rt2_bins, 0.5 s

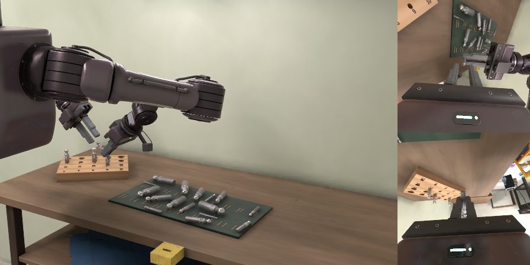R 460 -4 144, 0 70 -71, -100 0 0, 9. L 459 49 186, 0 -71 -71, 0 -71 71, 24. Base. Camera -659 -928 586, 85 45 -25, 47 -88 2

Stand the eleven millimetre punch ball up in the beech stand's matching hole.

0 129 128 128 128 128 128 255 129 122 122 128 128 128 200 128 128 128
